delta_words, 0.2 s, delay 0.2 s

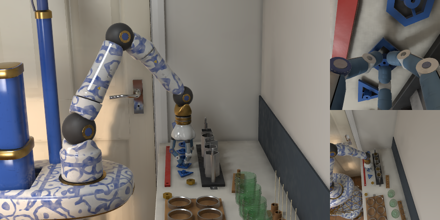R 52 696 1842, 0 100 -1, 98 0 -18, 9, tips 0 -12 146, 10 6 146, -12 7 146. Base. Camera 720, -1 26 97, 100 3 0

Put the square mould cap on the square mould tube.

R right 3 up 64 away 6 ccw 3 close 9t500505497i492496496m508496496 B500500500
